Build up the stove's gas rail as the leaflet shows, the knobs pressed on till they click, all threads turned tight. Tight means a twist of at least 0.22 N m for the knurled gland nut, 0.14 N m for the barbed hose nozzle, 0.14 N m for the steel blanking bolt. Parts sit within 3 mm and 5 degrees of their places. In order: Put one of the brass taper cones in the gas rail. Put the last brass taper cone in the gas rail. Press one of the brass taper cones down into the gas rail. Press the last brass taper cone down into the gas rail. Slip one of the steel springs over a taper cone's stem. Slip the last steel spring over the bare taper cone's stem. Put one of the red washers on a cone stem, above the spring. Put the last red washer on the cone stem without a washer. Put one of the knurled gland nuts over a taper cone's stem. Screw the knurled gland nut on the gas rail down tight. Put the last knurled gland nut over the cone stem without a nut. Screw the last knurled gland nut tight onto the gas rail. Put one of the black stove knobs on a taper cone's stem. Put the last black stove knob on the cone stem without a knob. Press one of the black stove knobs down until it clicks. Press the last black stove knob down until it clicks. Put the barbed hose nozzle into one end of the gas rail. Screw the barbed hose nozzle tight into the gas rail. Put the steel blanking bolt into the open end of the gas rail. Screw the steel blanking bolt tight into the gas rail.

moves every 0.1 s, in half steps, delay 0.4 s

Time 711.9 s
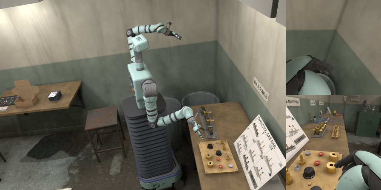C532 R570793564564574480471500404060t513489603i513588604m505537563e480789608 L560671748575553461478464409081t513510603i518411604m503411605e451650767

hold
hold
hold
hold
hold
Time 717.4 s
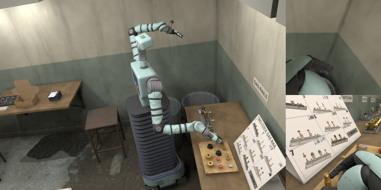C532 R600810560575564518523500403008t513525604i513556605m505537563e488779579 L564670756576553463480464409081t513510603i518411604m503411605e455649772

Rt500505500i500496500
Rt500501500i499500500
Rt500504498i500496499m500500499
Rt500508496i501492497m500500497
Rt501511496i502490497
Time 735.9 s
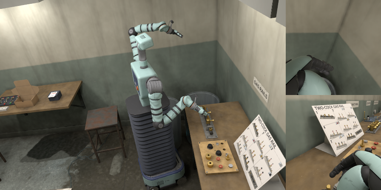C532 R588789616569569521528502404016t513519604i512560606m506536562e488787600 L563670756576553463480464409081t513510603i518411604m503411605e455649772

R503480500482476519500
R503484500480476518500
R502486501479476516500
R500488500479476514500
R502488501479476514500
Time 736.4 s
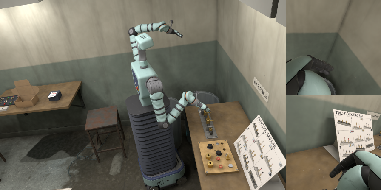C532 R588782616549584523550494414016t513519604i512560606m506536562e498786598 L564670756576553463480464409081t513510603i518411604m503411605e455649772

R502492501479476514500e525490479
R502494501478476511500e523488472
R500494500477474510500
R500496500477474510500
R500498500478478508500
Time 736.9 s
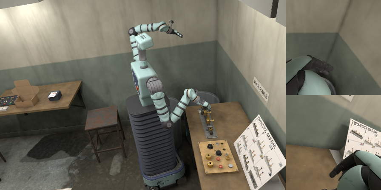C532 R589780617531594514570487429016t513519604i512560606m506536562e505785596 L564670756576553463480464409081t513510603i518411604m503411605e455649772

R499502502481480505500
R499502502487486503500
hold
hold
hold
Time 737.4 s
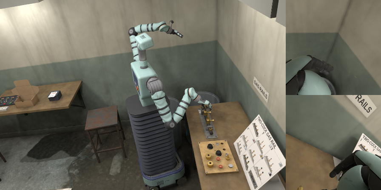C532 R589780616522598498585480451016t513519604i512560606m506536562e510782589 L564670756576553463480464409081t513510603i518411604m503411605e455650772

Rt512504500i500509500m499500504
Rt534521494i500527496m498510528
Rt543539481i503547486m496547544
Rt532551467i508549478m497584524
Rt502553462i508534480m500583496
Rt491535473i507516488m502552480
Rt492515488i504503497m502512492
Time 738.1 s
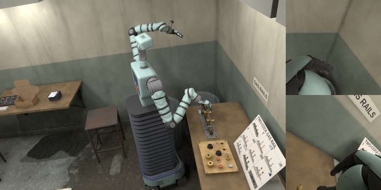C532 R589780616521598496587479455016t526523605i512569605m505536569e511781587 L564671756576553463480464409081t513510603i518411604m503411605e455649772

Rt497501500i499493507m500495504
Rt497489508i493468521m499462517
Rt489477511i492442523m500427501
Rt479466507i495433513m502423470
Rt473463497i499453503m502449461
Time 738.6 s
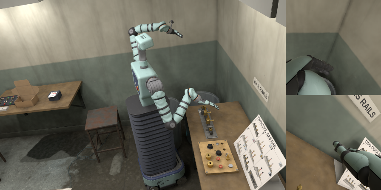C532 R589780616521598496587479455025t551585564i521619584m503625589e511781587 L564670756576553463480464409081t513510603i518411604m503411605e455649772

Rm502483472
hold
Rt494494497i500497499m500499495
R500500500i500497499m500500495
R498512499t498498499i500496499m500500496
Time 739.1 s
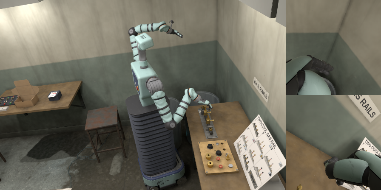C532 R589780616521598496587479455000t532554573i513551607m505540575e511781587 L564670756576553463480464409081t513510603i518411604m503411605e455649772

R497524500
R498532499
R498536499e489490476
R498530499i500499500
R498522499
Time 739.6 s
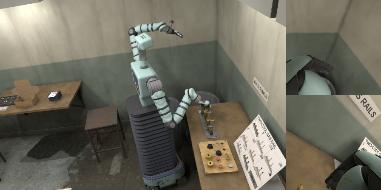C532 R589782616521598496587479455000t519538568i514543605m505537563e510781586 L564671756576553463480464409081t513510603i518411604m503411605e455649772

R497516500
R499514502
R499516502
R499520502
R502526501
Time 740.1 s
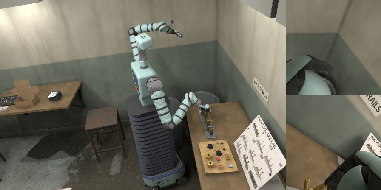C532 R589790616521598496587479455000t518537568i514540605m505537562e507779581 L564670756576553463480464409081t513510603i518411604m503411605e455649772

R503530500
R503528500
R503526500
hold
hold
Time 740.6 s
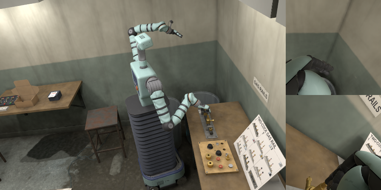C532 R588791617523597496587478455000t518537568i514541605m505537562e507779581 L563670756576553463480464409081t513510603i518411604m503411605e455649772

R503510500i500498499
R503494500
R503474503500498503500e511502509
R501456514499496502500i500499500e520504516
R498452540499490502500i500498500
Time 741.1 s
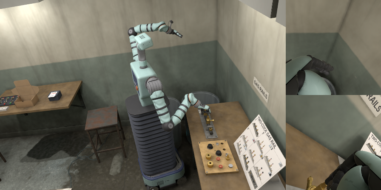C532 R589792617523597496586478455000t518537568i514541605m505537562e507779581 L563670756576553463480464409081t513510603i518411604m503411605e456649772

R499458564499482502500i500499500
R501472581497478500500i500501500
R502488584498480499500i500501500e534504538
R502500574503482500500e528498523
R503508557503482500500
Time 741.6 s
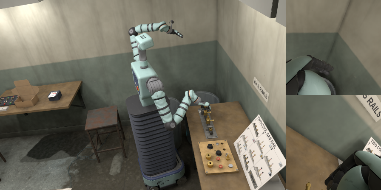C532 R589785621521598496589480459000t518537568i514540605m505537562e511780586 L564670756576553463480464409081t513510603i518411604m503411605e455649772

R499512536503486500500i500501500
R498512519503490500500
R498506506i500501500
Ri500501500
R498498499
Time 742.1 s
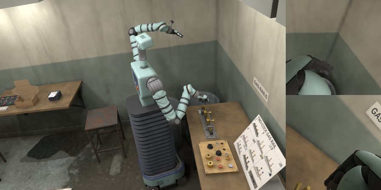C532 R590783641521598499595479476000t518537568i515538604m505537562e519781595 L564671756576553463480464409081t513510603i518411604m503411605e455649772

Ri500501500
R498500499
R498512499i500501500
R498524499
R498524496
R500518497i499500500
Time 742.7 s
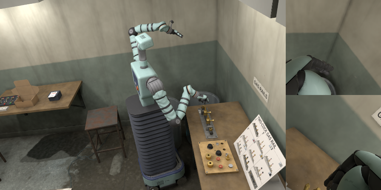C532 R590785644521598501596479480000t518537568i515537604m505537562e519781593 L564670756576553463480464409081t513510603i518411604m503411605e455649772

R498514499
R497516500i500502501
R497522500i500502501
R500528500i500502501
R503532497i499502501e499498489
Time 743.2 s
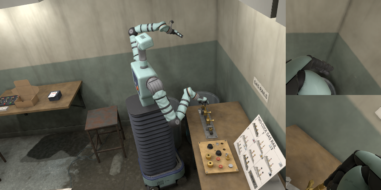C532 R590790644522598501596479480000t518536568i515537603m505537562e518780591 L564670756576553463480464409081t513510603i518411604m503411605e455649772

R503532497e499498489
Ri499502501e498498493
hold
hold
hold
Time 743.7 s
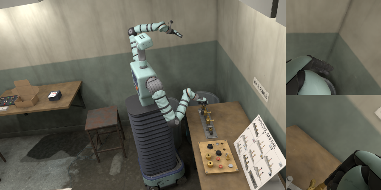C532 R589792644523597502595478480000t518537568i515540605m505537562e518780590 L563670757576553463480464409081t513510603i518411604m503411605e455649772

R501528498i500499500
R499528502
R500528500
Ri500497499
hold
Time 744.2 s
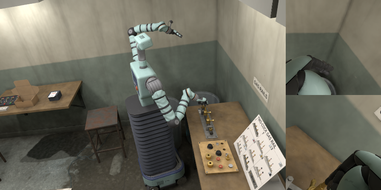C532 R589791644524597502595477480000t518537568i514542605m505537562e518780589 L562670756576553463480464409081t513510603i518411604m503411605e456649772

Ri501496499
R503524500i501496499
R501514498i501495498
R503500500
R503480500i501494498
R500462500i500498499
R497460500e510502516
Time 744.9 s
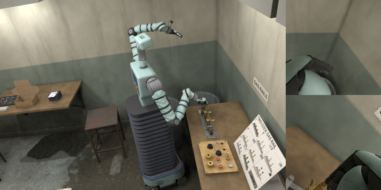C532 R589792645524597502595477480000t518537568i514543605m505537562e517780590 L563670756576553463480464409081t513510603i518411604m503411605e455649772

R496470499i500501501e510500510
R497482497i500501501e505500507
hold
hold
hold
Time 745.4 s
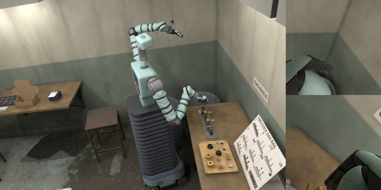C532 R589786645521598502596479480000t518537568i515539604m505537562e519781594 L564671756576553463480464409081t513510603i518411604m503411605e455650772

hold
hold
hold
hold
Rt499500502i499503501
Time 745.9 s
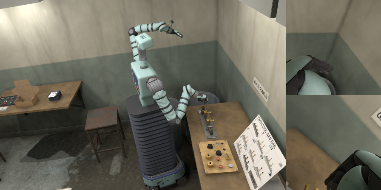C532 R589784645521598502596479480000t518537568i515540605m505537562e519781595 L564670756576553463480464409081t513510603i518411604m503411605e455650772

Rt499498514i498515503
Rt497484532i498532503
Rt496465534i499542499
Rt496456522i500537497
hold
Rt499482499
Rt500493498
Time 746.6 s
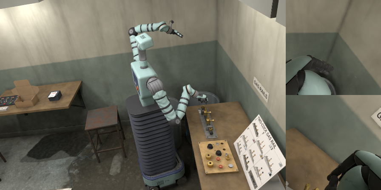C532 R589784645521598501596479480004t516531590i513559608m505537562e519781595 L564670756576553463480464409081t513510603i518411604m503411605e455650772

hold
hold
hold
hold
R497494485506504499500t500510501i500490501
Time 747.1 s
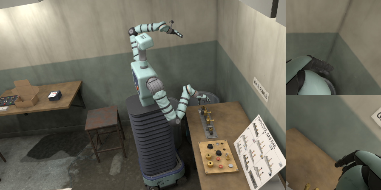C532 R589784645521598501596479480059t513491604i513589604m505537562e519781594 L564670756576553463480464409081t513510603i518411604m503411605e455650772

R495492468510508500500t500515501i500484501
R493494448516510500500t500516501i500484501
R490496430520514498500t500513500i500486500e456490443
R488500413524518496500t500513500i500488500e443482431
R487504402527520496500t500505500i500496500e430478425
R486506396527520496500t500508500i500493500m500500498e424472428
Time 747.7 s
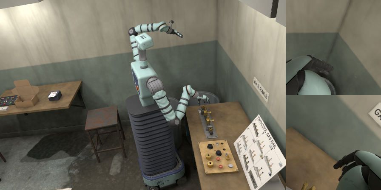C532 R589783642521598505595480476048t513498604i513580605m505537562e517781593 L564671756576553463480464409081t513510603i518411604m503411605e455650772

R486508396524520496500t500502500i500497500m500499500e421468438
R488510397522520495500t500503500e419466450
R490512399522520492500i500498500m500500501e422468463
R488516400520520491500t500506499i500493499m500500499e426472473
R488518400519520492500t500501500i500499500m500501500e434476483
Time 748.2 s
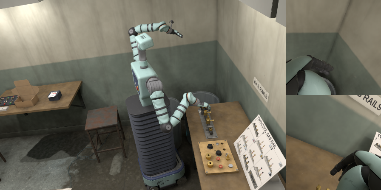C532 R586784618526594523589486457025t513513604i513565605m505537562e501776574 L564671756576553463480464409081t513510603i518411604m503411605e455650772

R490520402519522492500i500502500e442480492
R491524403519522490500m500500501e450484498
R493528404517522488500e459490503
R493534404517524488500e470498509
R495540411519526487500e480506515
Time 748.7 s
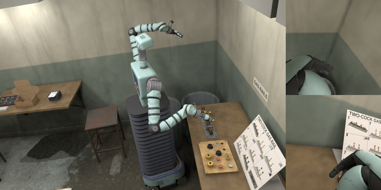C532 R584789590537585537579492439016t513518604i513558605m505536562e480767564 L563670756576553463480464409081t513510603i518411604m503411605e455650772

R497546421516526487500e491516521
R501550439513522487500e501526527
R503552461510518490500
R507542482508512494500
R505528497503508497500
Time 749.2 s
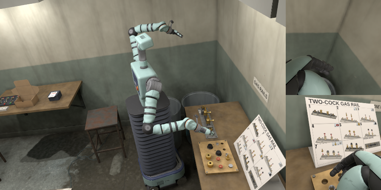C532 R583797564554573542563497423020t513517604i513562605m505536563e470765564 L563670756576553463480464409081t513510603i518411604m503411605e455649772

R502514501
R502502504
R502498501500500500500
hold
hold
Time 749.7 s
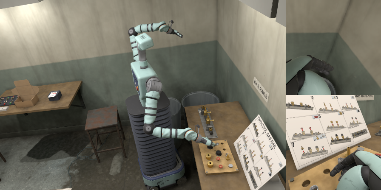C532 R584809553565565539551500414020t513517604i513562605m505536563e471771570 L564670756576553463480464409081t513510603i518411604m503411605e455650772

hold
hold
R500496503
hold
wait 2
R511506509
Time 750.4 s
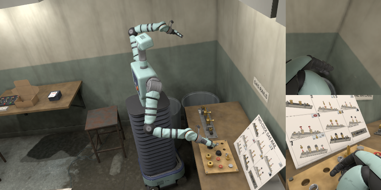C532 R584810553565565539551500414020t513517604i513562605m505536563e472771571 L563670756576553463480464409081t513510603i518411604m503411605e455650772

R521518515
R526522516
R526520516
R523518513
R517514511
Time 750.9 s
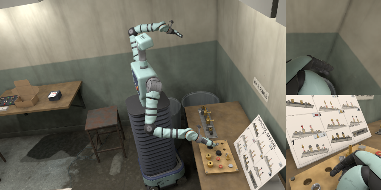C532 R586811555565565539551500414020t513517604i513562605m505536563e473772572 L563670756576553463480464409081t513510603i518411604m503411605e455650772

R508506506
hold
hold
hold
hold
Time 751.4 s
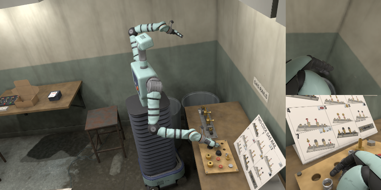C532 R592817558565565539551500414020t513517604i513562605m505536563e479777576 L564670756576553463480464409081t513510603i518411604m503411605e455650772

Rt500506500i500496500
R500498503
hold
Rt500505500i500496500
hold
Rt499504500i499496500
Rt500504500i500496500
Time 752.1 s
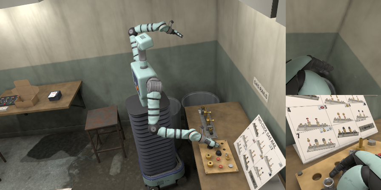C532 R592817558565565539551500414014t513521605i513559605m505536563e480777576 L564670756576553463480464409081t513510603i518411604m503411605e455650772

Rt500504500i500496500
Rt500501500i500499500
Rt500505498i500495498m500500498
R500490500i501495498m500500497
R500476500t500507498i501493498
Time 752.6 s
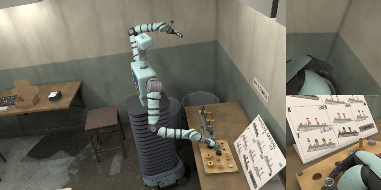C532 R592817558565565539551500414007t513526605i513555605m505536563e480777576 L564670756576553463480464409081t513510603i518411604m503411605e455650772

R499458507498498499500i501494499m500500497
R499442517500496497500m500500497
R499434536501494498500t501507499i501493499
R499432558500492500500t501508498i501492498m500500497
R498436576500492500500
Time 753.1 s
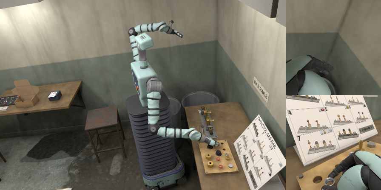C532 R592814558565565539551500414006t513527604i513554605m505536560e479777576 L564670756576553463480464409081t513510603i518411604m503411605e455650772

R499444584500490500500m500500497
R499454590500488500500e503510518
R500462592500488500500e507512523
R500468595503490500500m500501498e510518532
R499472597503490500500e513520539
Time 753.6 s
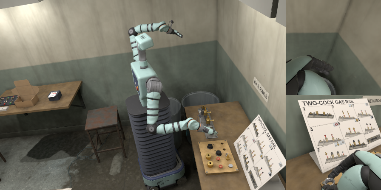C532 R591797573563565542556500417005t513527604i513554605m505537556e477777578 L563670756576553463480464409081t513510603i518411604m503411605e456650772

R499476597500488500500
R500478598500488500500
R499484600500488500500
R499486600500488500500e519512531
R499490600500488500500e522506510
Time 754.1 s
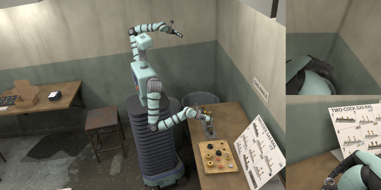C532 R590788599559565549564500423005t513527604i513554605m505537553e479782586 L564670756576553463480464409081t513510603i518411604m503411605e456649772

R499496597501486498500e527504501
R498502588503488500500e524506509
R498506576502488501500e521506515
R499508558500490500500e519502505
R498514537500492500500
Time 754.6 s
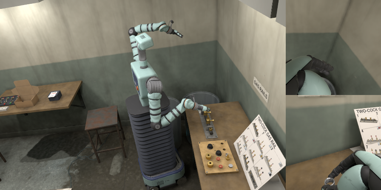C532 R590785627553565554572499430005t513527604i513554605m505538553e484786597 L564670756576553463480464409081t513510603i518411604m503411605e455649772

R499512517500494500500
hold
hold
hold
hold
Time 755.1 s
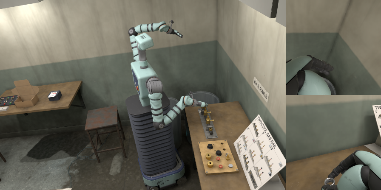C532 R590788644548565559578499437005t513527604i513554605m505538553e489787599 L564671756576553463480464409081t513510603i518411604m503411605e456650772

hold
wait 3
R500508500
R499516502
R499518502
R500518500
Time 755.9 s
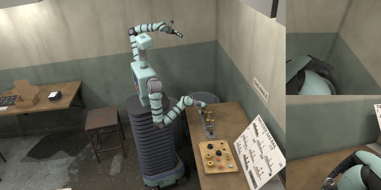C532 R590788644548565559578499437005t513527604i513554605m505538553e489787599 L564670756576553463480464409081t513510603i518411604m503411605e455650772

R498520499
R498520499
R498522499
R498522499
R498520499
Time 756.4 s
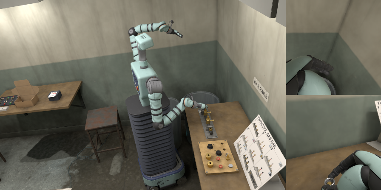C532 R590793644548565559578499437005t513527604i513554605m505538553e488787599 L564670756576553463480464409081t513510603i518411604m503411605e455650772

R498518499
hold
hold
R500498500
hold
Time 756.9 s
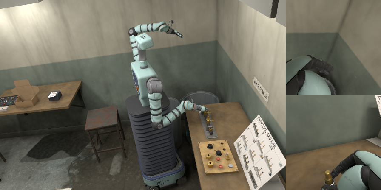C532 R590800644548565559578499437006t513527604i513554605m505538553e486787598 L564670756576553463480464409081t513510603i518411604m503411605e455650772

Rt501506498i501494498
Rt500502500i500498500
Rt500499500i500501500
Rt500499500i500501500
Rt500498500i500502500
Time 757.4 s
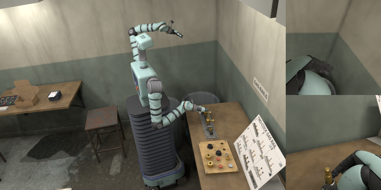C532 R590801644548565559578499437005t513527604i513553605m505538553e486787598 L564670756576553463480464409081t513510603i518411604m503411605e455650772

Rt500498500i500502500
Rt500493500i500506500m500500502
Rt500492500i500506500m500499505
Rm500500505
Rm500500505
Rm500500505
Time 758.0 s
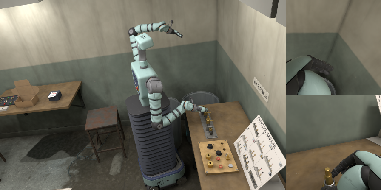C532 R590801644548565559578499437010t513524605i513556605m505538553e486787598 L564670756576553463480464409081t513510603i518411604m503411605e455650772

hold
R498494499m500500503
R498482499e506498492
R498468499m500500501
R500460500
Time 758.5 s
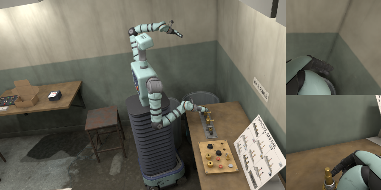C532 R590801644548565559578499437020t513517605i513562605m505537560e486787598 L564670756576553463480464409081t513510603i518411604m503411605e455650772

R500456497
R500456487499506502500
R500460474499512502500e513500500
R500470462497522503500e511500496
R502480447495530506500e510500500
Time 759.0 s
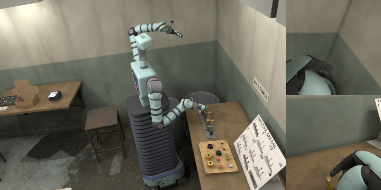C532 R589794644548565559578499437020t513517605i513562605m505537562e487787598 L564670756576553463480464409081t513510603i518411604m503411605e455650772

R502486437495534506500e509500502
R503492433495536506500e510500498
R503494430495536506500e511500499
R504496426495536506500e511502506
R503500423495536509500e516500500
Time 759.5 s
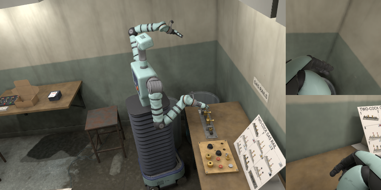C532 R590786634556568548565500424020t513517605i513562605m505537562e490787599 L564670756576553463480464409081t513510603i518411604m503411605e455649772

R505500421495536509500e518500500
R505502421497536507500e518502510
R506504420498536509500
R506504420498534509500
R504506419498536509500
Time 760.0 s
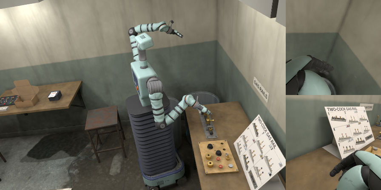C532 R591786613563574525536500407020t513517605i513562605m505537562e493787598 L564670756576553463480464409081t513510603i518411604m503411605e455649772

R504508419498536509500
R506510420499536507500
R506512420501536508500
R506512420501536508500e544494503
R506512420501536508500e546490494
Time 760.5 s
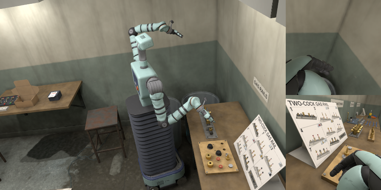C532 R593788590561579503504501400020t513517605i513562605m505537562e499788603 L564670756576553463480464409081t513510603i518411604m503411605e455650772

R507514421501534508500
R507516421501534508500
R506518423502536507500
R507520428504536508500
R507522431504534508500e555474480
